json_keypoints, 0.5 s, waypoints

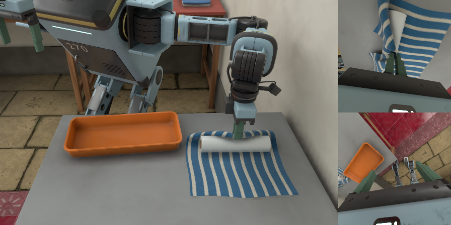R 429 52 292, 0 0 -100, 0 -100 0, 110. L 289 633 77, 0 0 -100, 91 42 0, 6. Base. Camera 952 737 616, -73 -35 -59, -43 90 0
{"right": {"points": [428.4, 52.4, 411.6, 428.6, 117.5, 291.6, 428.6, -12.5, 291.5]}, "left": {"points": [289.9, 632.0, 197.1, 301.4, 638.0, 77.1, 277.6, 627.2, 77.1]}, "base": [0.0, 0.0, 0.000]}

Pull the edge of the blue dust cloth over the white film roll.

{"right": {"points": [428.8, 52.1, 410.5, 428.8, 117.1, 290.5, 428.8, -12.9, 290.5]}, "left": {"points": [372.8, 669.2, 175.9, 384.0, 675.5, 56.0, 361.5, 665.2, 55.9]}, "base": [0.1, 0.0, 0.000]}
